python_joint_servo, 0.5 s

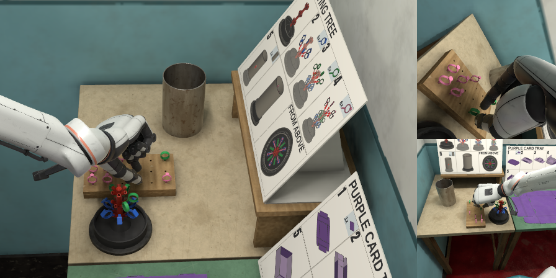R joints 12 8 124 68 38 -152, 634 -4 67, 43 -15 -89, 51 85 10, 1, tips 21 50 177, 22 82 178, 9 62 106, -14 57 94, -31 55 85. Torso joints 455. Base. Camera 134 -906 1157, 44 57 -69, 83 -56 6
arm.servo_j([0.216, 0.138, 2.160, 1.181, 0.657, -2.659])
arm.gripper.move(0.001)
arm.move_thumb(0.021, 0.050, 0.177)
arm.move_index(0.022, 0.082, 0.178)
arm.move_middle(0.009, 0.062, 0.106)
arm.move_ring(-0.014, 0.057, 0.094)
arm.move_little(-0.031, 0.055, 0.085)
torso.move(0.455)
base.move(0.000, 0.000, 0.000)

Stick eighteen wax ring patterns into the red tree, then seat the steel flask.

arm.servo_j([0.217, 0.165, 2.172, 1.245, 0.649, -2.730])
arm.move_thumb(0.022, 0.050, 0.177)
arm.move_ring(-0.014, 0.057, 0.093)
arm.move_little(-0.030, 0.055, 0.085)
